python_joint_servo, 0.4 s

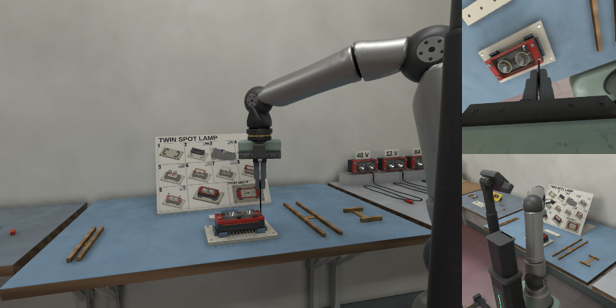R joints -21 5 25 101 -2 75 -116, 343 295 144, 0 0 -100, -30 -95 0, 4. Torso joints 279. Base. Camera -338 483 318, 98 -16 -13, -16 -99 -3
arm.servo_j([-0.360, 0.081, 0.438, 1.765, -0.036, 1.304, -2.028])
arm.gripper.move(0.004)
torso.move(0.279)
base.move(0.000, 0.000, 0.000)

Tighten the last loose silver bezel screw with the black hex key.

arm.servo_j([-0.333, 0.085, 0.467, 1.776, -0.041, 1.290, -2.609])
arm.gripper.move(0.000)
